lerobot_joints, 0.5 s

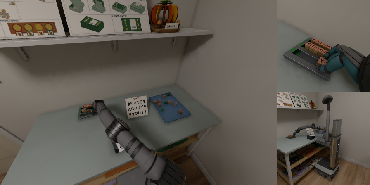R joints -34 71 -29 44 49 28 9, 685 305 33, 4 42 -91, 100 -3 3, 11, tips 12 23 104, 13 55 105, 6 38 53. Torso joints 471. Base. Camera 21 129 676, 74 -28 -61, -36 -93 0
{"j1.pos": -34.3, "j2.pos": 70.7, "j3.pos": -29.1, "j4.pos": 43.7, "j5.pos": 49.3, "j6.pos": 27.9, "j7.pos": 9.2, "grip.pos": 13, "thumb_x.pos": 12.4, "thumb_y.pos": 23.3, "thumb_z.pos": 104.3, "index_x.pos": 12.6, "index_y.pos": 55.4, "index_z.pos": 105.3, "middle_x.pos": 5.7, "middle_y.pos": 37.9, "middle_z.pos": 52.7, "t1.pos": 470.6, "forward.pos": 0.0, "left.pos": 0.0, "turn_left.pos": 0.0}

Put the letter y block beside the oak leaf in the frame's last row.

{"j1.pos": -34.3, "j2.pos": 70.7, "j3.pos": -29.1, "j4.pos": 43.8, "j5.pos": 49.3, "j6.pos": 27.9, "j7.pos": 9.2, "grip.pos": 20, "thumb_x.pos": 12.4, "thumb_y.pos": 20.2, "thumb_z.pos": 104.5, "index_x.pos": 12.5, "index_y.pos": 58.6, "index_z.pos": 105.6, "middle_x.pos": 5.8, "middle_y.pos": 37.9, "middle_z.pos": 52.6, "t1.pos": 470.6, "forward.pos": 0.0, "left.pos": 0.1, "turn_left.pos": 0.0}
